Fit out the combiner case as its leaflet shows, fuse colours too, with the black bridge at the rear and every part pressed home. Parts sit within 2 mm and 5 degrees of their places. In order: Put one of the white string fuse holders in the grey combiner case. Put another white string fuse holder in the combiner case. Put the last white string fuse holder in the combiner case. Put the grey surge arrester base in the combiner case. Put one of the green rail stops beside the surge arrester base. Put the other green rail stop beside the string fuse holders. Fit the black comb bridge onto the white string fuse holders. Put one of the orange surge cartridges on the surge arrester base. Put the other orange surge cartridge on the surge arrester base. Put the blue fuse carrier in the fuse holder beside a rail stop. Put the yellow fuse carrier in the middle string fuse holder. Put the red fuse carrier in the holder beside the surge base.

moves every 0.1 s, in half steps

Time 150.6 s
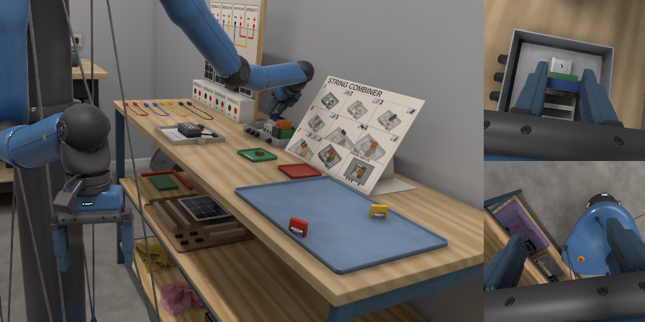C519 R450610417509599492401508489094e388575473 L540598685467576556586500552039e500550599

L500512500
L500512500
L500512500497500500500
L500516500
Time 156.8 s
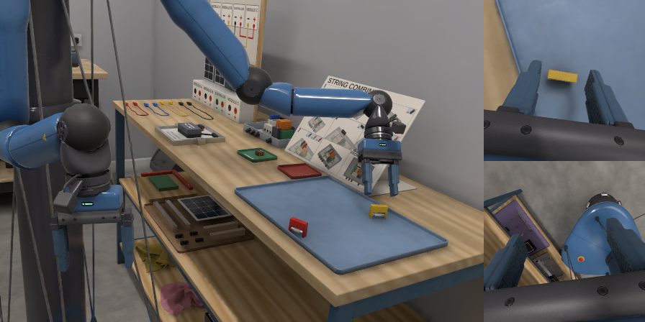C519 R450610417509599492401508489094e388575473 L594605505502582443400500496053e513552549

hold
hold
hold
L499510494
L499520489
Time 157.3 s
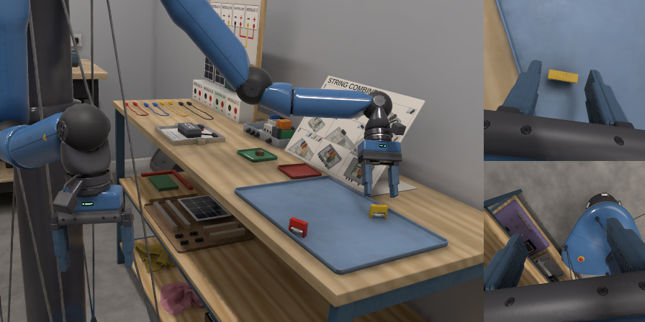C519 R450610417509599492401508489094e388575473 L594606505502582443400500496053e514552549

L500522487
L500520490
L501514493
L500508497
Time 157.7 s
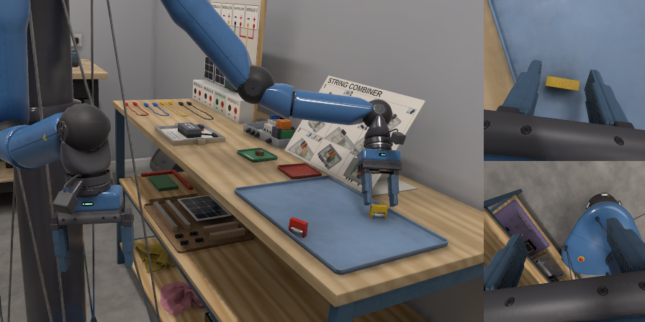C519 R450610417509599492401508489094e388575473 L594610502502582443400500496053e514551548

L501504498
L500502500
hold
L497500500499500502475
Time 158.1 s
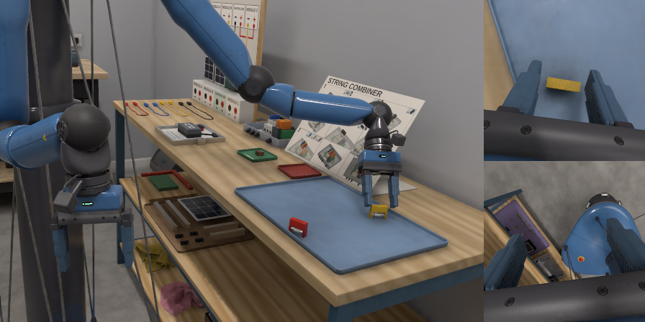C519 R450610417509599492401508489094e388575473 L594611502502582443400500496053e515550547

hold
hold
hold
hold
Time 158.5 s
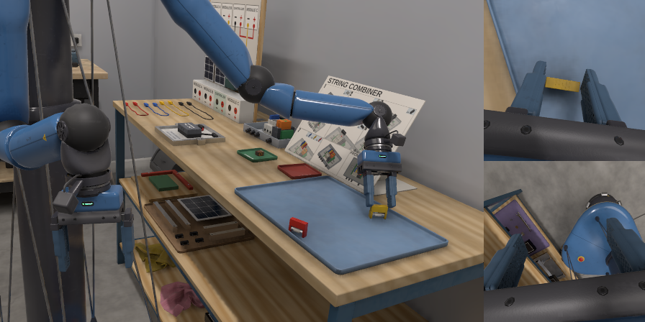C519 R450610417509599492401508489094e388575473 L594611502502582442400500496040e515550548

hold
hold
hold
L499486504500502497500
L499470512501502496500
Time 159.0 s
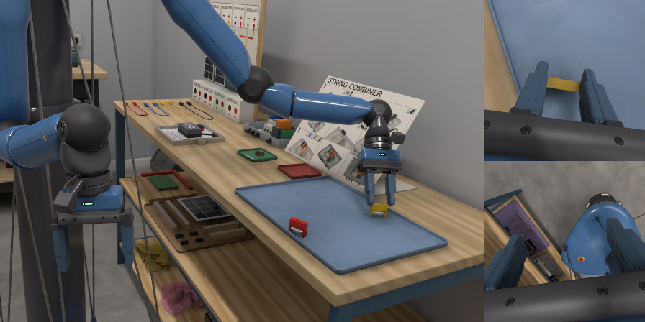C519 R450610417509599492401508489094e388575473 L594609503503582442400501497039e514551548

L496454525501504488500
L490442538502508481500
L487432556504512472500
L485422572507516465500
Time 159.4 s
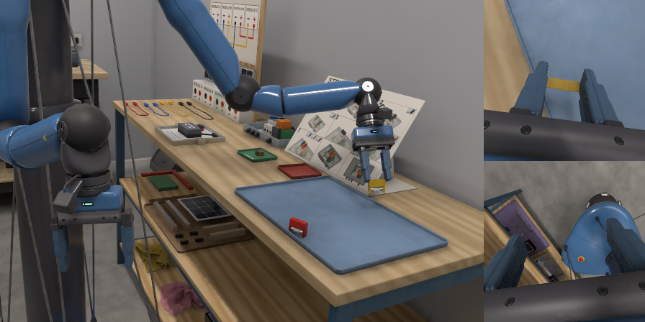C519 R450610417509599493401508489094e388575473 L592596513513582444402518504039e507557551

L482420585512520459500
L481424592517522455500
L481430599523522454500
L480436604530524452500
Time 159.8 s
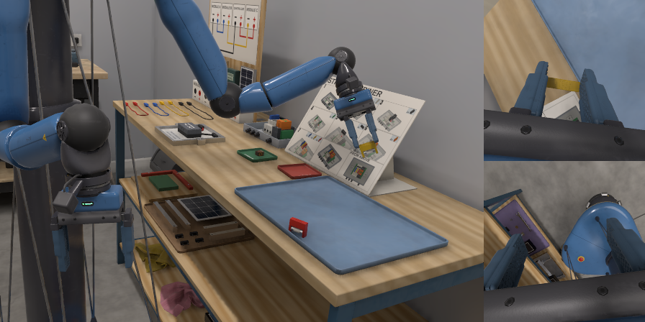C519 R450610417509599492401508489094e388575473 L587579533533582453415548524039e497564558

L479444608539526454500
L478452612546528457500
L479460618554530461500
L476468621563530465500
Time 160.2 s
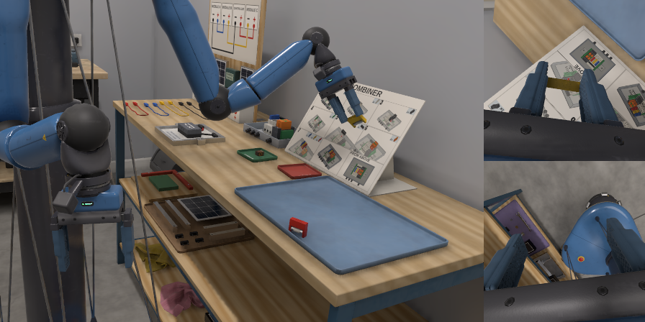C519 R450610417509599492401508489094e388575473 L582569558551582474442555560039e489568562

L474476624569532473500
L473482626572532483500
L470488626576532494500
L469492628578534505500
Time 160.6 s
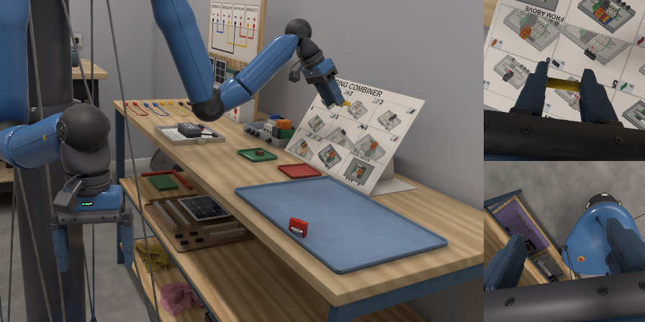C519 R450610417509599492401508489094e388575473 L575566585557582506465517592039e484570565

L467494627578534518500
L467496627574532525500
L464498627568532536500
L461502627563534547500
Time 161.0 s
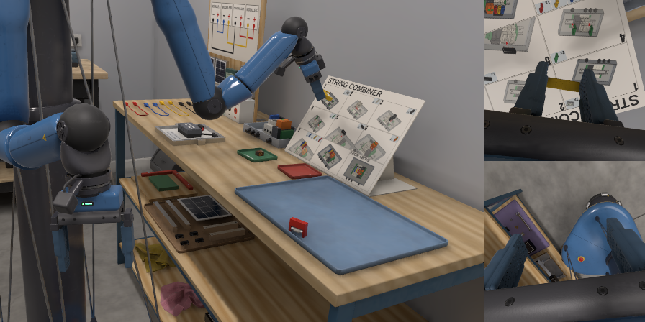C519 R450610417509599493401508489094e388575473 L567565612544582536493463593039e484569569

L461506624555534556500
L461510622546532561500
L459514620535530566500
L459520620527530567500
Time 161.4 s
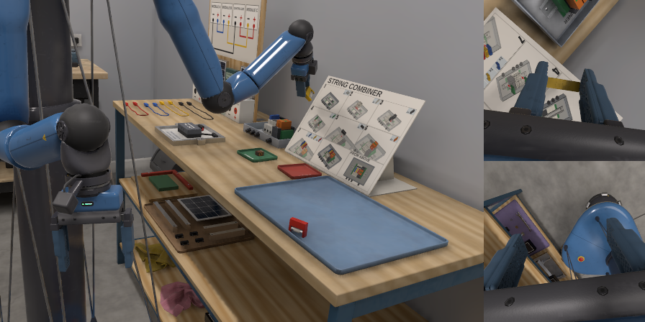C519 R450610417509599493401508489094e388575473 L558568639516583554536444575039e490566575

L460528616517530566500
L460534613508528565500
L461542612500526561500
L463548606493526558500
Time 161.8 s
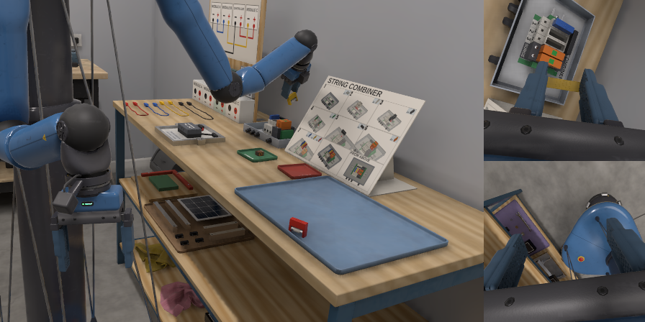C519 R450610417509599493401508489094e388575473 L549576663489582556572468562039e495560586

L468552592487522549500
L472554577488518539500
L479552560489514530500
L485548542491512521500
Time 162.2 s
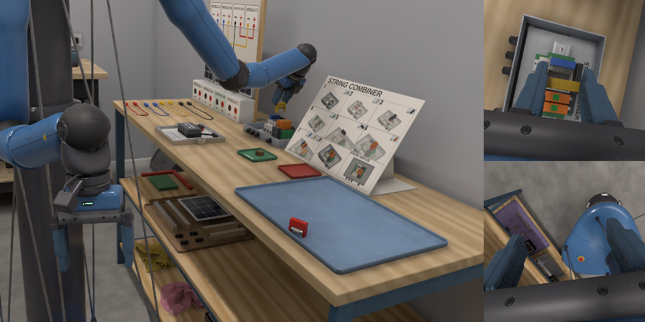C519 R450610417509599492401508489094e388575473 L543587678473582551584495554039e499552596

L492540527493508512500
L496532515
L498520506499502502500
L499512502
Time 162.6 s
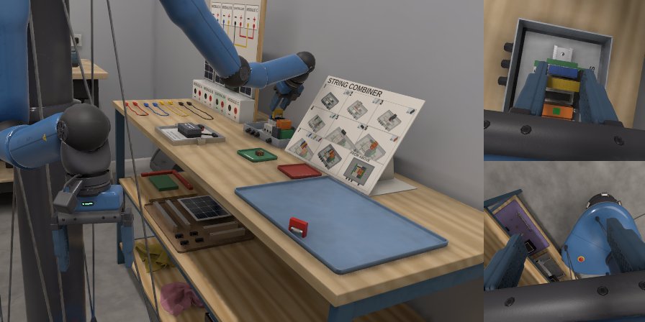C519 R450610417509599492401508489094e388575473 L542593681471582549586500551039e500550599

L500506500
hold
hold
L500504500
L500506500500500503500
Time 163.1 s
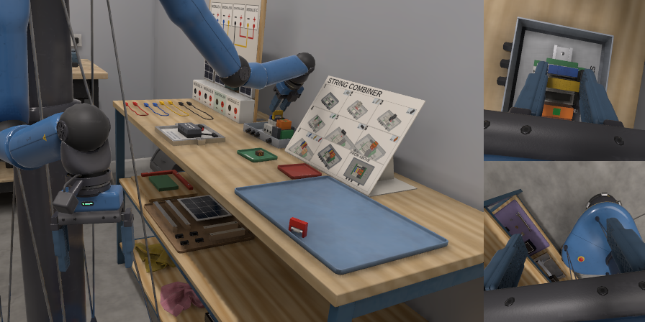C519 R450610417509599492401508489094e388575473 L542594681471582549586500551039e500550599

L500506500
L500506500
L500506500
L500508500
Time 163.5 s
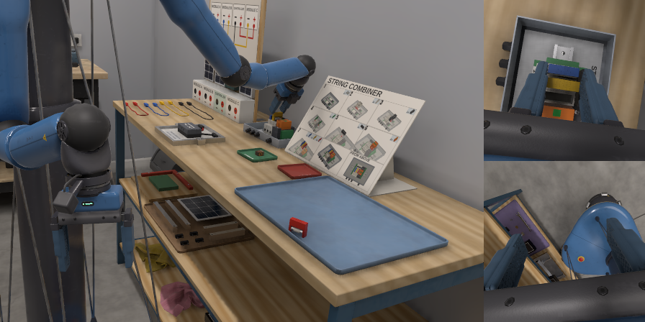C519 R450610417509599492401508489094e388575473 L542596681470581549586501551039e500550599

hold
hold
hold
L500504500
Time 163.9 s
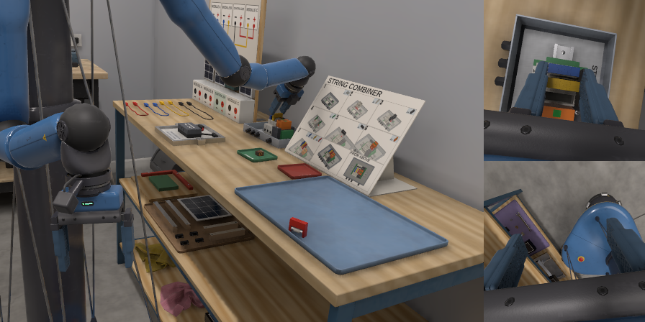C519 R450610417509599492401508489094e388575473 L542597681470581549586501551039e500549599

L500510500
L500512500
L500512500
L500512500
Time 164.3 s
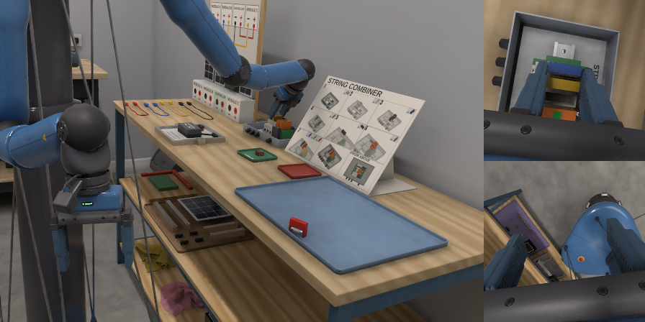C519 R450610417509599492401508489094e388575473 L542600681470581550586501551039e500549599

L500512500
L500514500
L500518500
L500518500497500500500
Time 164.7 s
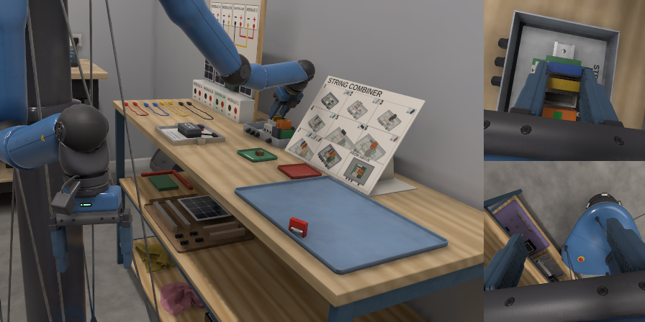C519 R449611417509599493401508489094e388575473 L542600681470581550586500551039e501549599

hold
L500514500
L500510500
L500506500
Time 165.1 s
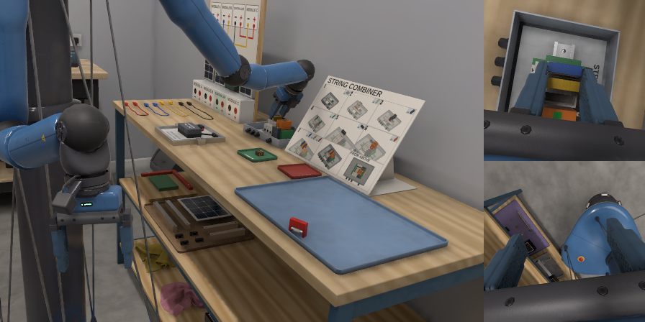C519 R449610417509599493401508489094e388575473 L542600681470581550586500551039e500549599

L500504500
L500504500500500500500
hold
hold
L500510500
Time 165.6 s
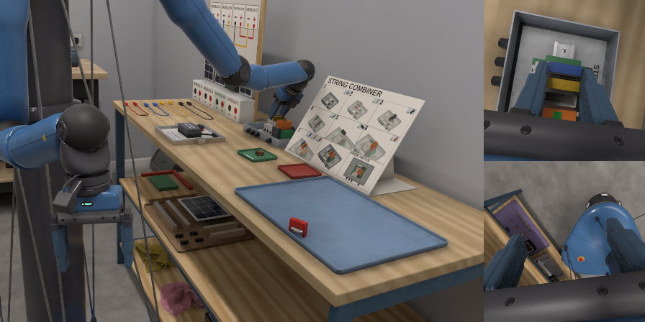C519 R449610417509599493401508489094e388575473 L542600681470581550586500551039e500550599

L500516500497500500500
L500520500
L500526500
hold
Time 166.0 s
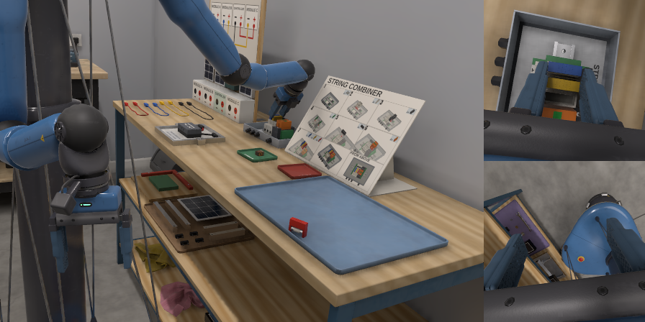C519 R449611416509599493401508489094e388575473 L542600681470581550586500552039e501549600

hold
L500520500
L500512500
L500508500
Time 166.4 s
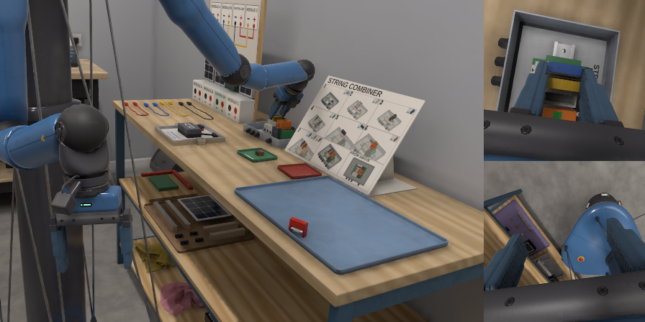C519 R449611417509599493401508489094e388575473 L542600681470581550586500552039e500549599

L500504500500500500500
hold
hold
L500506500500500500510
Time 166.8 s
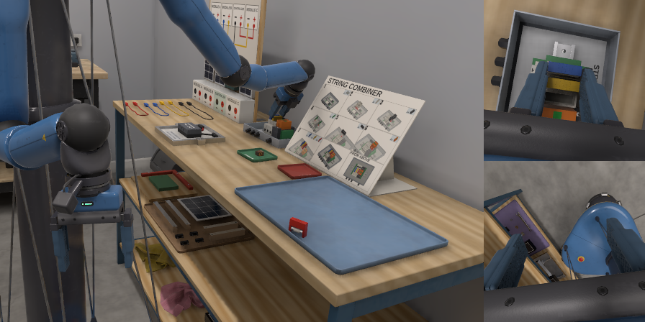C519 R450610417509599492401508489094e388575473 L542600681470581550586500552039e500550599

hold
hold
hold
hold
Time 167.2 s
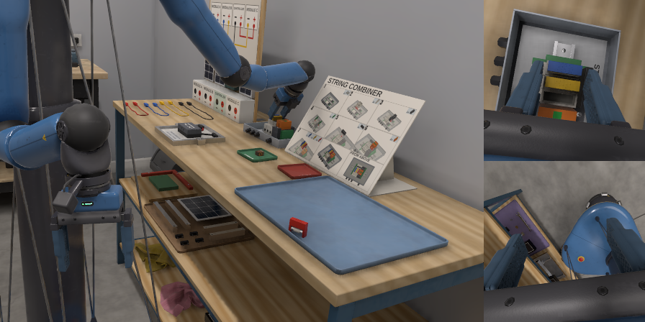C519 R450610417509599492401508489094e388575473 L543600681470581550586500552049e500550599

hold
hold
hold
hold
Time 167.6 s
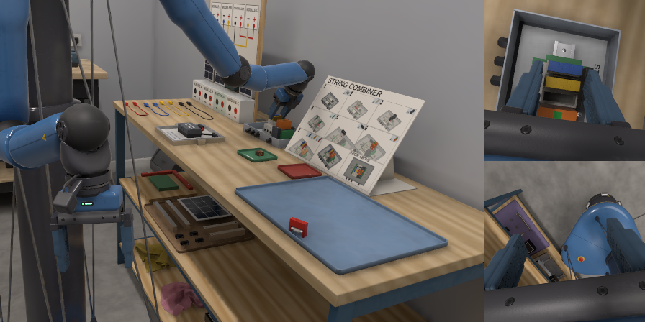C519 R450610417509599492401508489094e388575473 L542600681470581550586500552049e500550599

L500488497
L500476490501502498500
L502468471507506491500
L502468448514508483504
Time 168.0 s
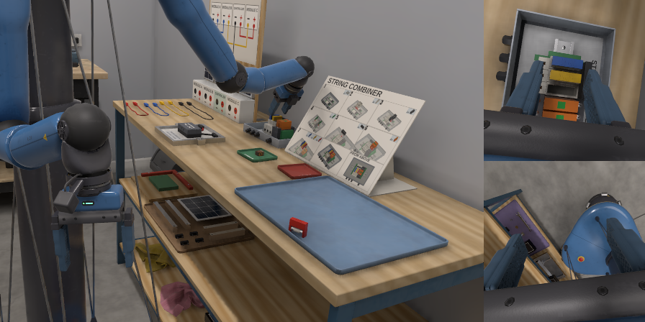C519 R450610417508599492401508489094e388575473 L543595677475581554587494549049e498554595

L502472426518510476500
L502478407522514472500
L498484392516518480500
L498490382506520489500
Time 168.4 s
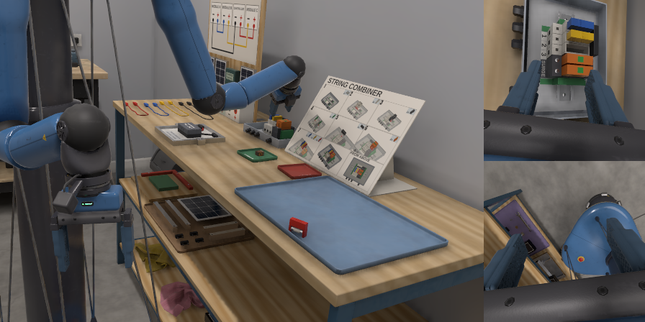C519 R450610417509599492401508489094e388575473 L543591655495576565589474537053e483568578

L499494378501520496500
L498496376498520499500
L498496376497520500500
L498498376497522500500
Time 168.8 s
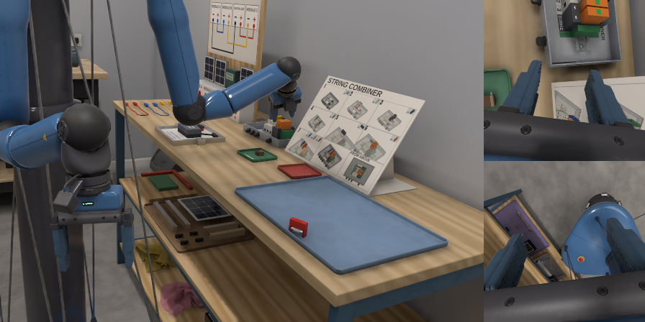C519 R450610417508599492401508489094e388575473 L543590628507576564594473523053e471573565

L498498376497522500500
L498498376496522499500
L499500375496522499500
L497502374494522501500
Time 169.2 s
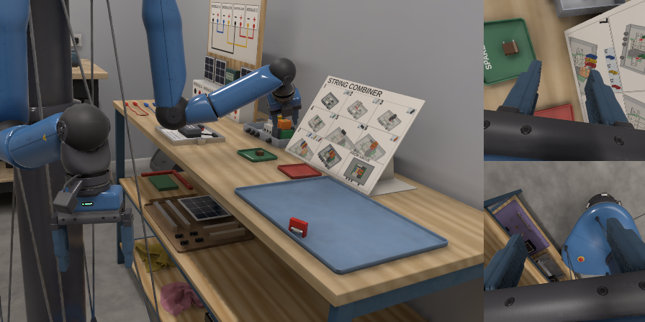C519 R450610417509599492401508489094e388575473 L543589601518578561596473507053e461575558

L497502374493522499500
L499500375493522499500
L499500375494524501500
L497502374494524501500
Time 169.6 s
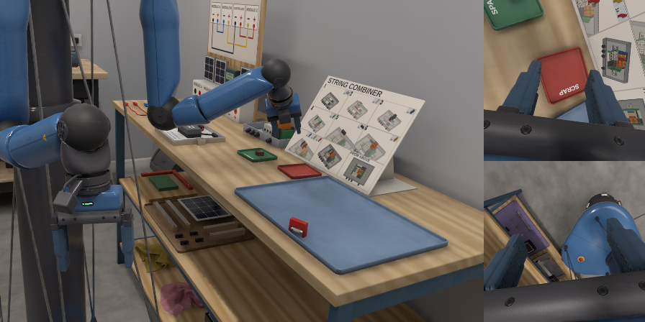C519 R450610417509599492401508489094e388575473 L542589574528580554596472491053e455576556

L497504371493524502500
L499506372493524502500
L499506372493522502500
L499506372495522503500
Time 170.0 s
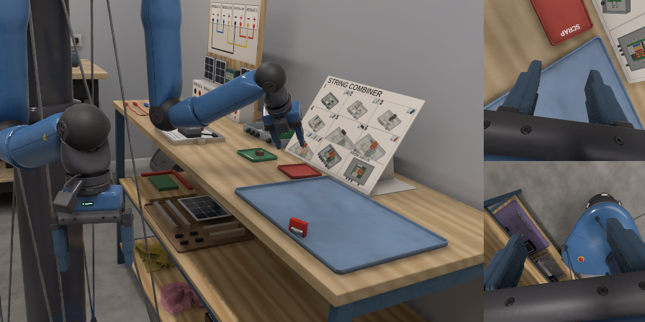C519 R450610417509599492401508489094e388575473 L542590546535582545593473476053e457576554

L499508372496524502500
L497512374496524502500
L497512374496522502500
L499514372496522502500
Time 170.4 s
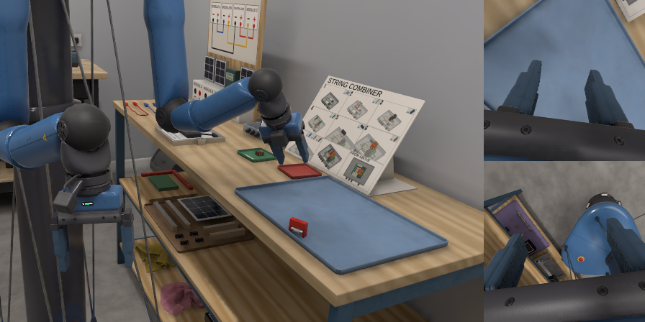C519 R450610417509599492401508489094e388575473 L542592519541583537588474461053e463575548

L499518372496522502500
L497520374498520503500
L496522382508518509500
L497524394519516518500
